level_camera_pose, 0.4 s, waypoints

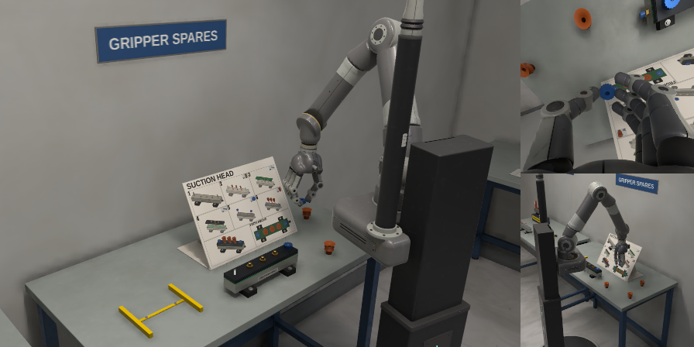R 177 778 1736, -5 100 -1, -94 -5 -34, 25, tips 0 -25 176, 30 21 178, 0 23 179, -30 21 178. Base. Camera 1799, 1 37 93, 100 -3 0
R544694684495600499406495466025t500500500i500500500m500500500r500500500 B500500500

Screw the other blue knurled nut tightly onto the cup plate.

R534692661497600496438495422010t500503499m500496499
